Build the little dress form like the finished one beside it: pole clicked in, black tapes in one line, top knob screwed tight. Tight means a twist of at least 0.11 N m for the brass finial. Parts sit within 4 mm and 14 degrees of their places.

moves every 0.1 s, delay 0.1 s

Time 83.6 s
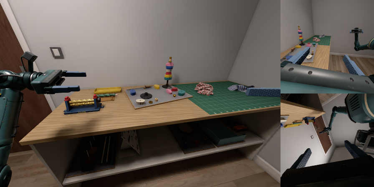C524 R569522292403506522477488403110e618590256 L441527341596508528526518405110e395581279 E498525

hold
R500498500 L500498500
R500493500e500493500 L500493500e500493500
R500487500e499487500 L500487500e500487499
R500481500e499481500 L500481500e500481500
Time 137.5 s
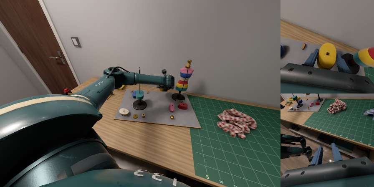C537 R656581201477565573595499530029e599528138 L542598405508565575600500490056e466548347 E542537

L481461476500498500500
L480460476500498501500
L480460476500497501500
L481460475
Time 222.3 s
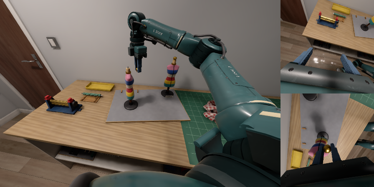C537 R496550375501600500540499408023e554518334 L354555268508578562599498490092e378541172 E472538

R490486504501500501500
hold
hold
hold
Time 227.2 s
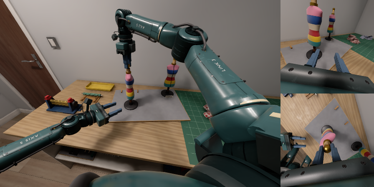C537 R483551381499600501544499590023e538514332 L471594344570519568568507427049e389568248 E472538

L512523531493486501500
L507520525490486504500
L503519523488485506500
L502520522488485506500
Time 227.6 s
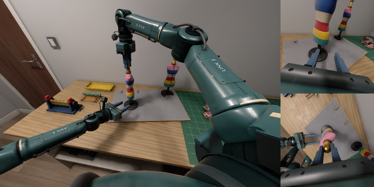C537 R484551381499600501544499590023e538514332 L477605359552530580583500445049e402562265 E472538

L501520521489486506500
L501518519490487505500
L500510512494492503500
hold
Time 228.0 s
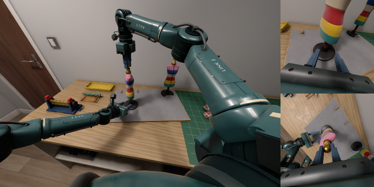C537 R483551381499600501544499590023e538514332 L478613367534546582593500462049e414553275 E472538

hold
hold
R502502500499500499510
hold
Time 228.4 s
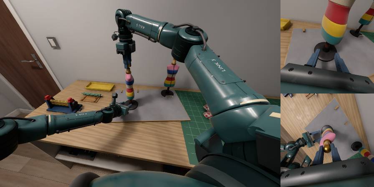C537 R484551381500600501544499590023e538514332 L477614368533547582593500463049e414552275 E472538

R500501500500500500500
hold
R500499500500496500500 L501501501
R500500500500477500500 L503505507
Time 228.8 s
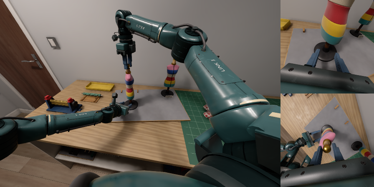C537 R484551381500600501544500590033e538514332 L477613368533547582593500463049e414553275 E472538

R500500500500456500500 L505508513499500500500
R500500501500446500500 L506510517
R500500500500444500500 L506510517
R500500500500444500500 L506510516
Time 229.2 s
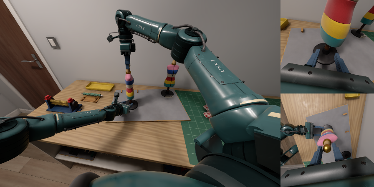C537 R484551381500600500481500598033e538515332 L479617374533547582593499463049e422556278 E472538

R500500500500444500500 L505509516500499499500
R500500500500444500500 L506510516
R500500500500444500500 L505509516
R500500500500445500500 L504505509
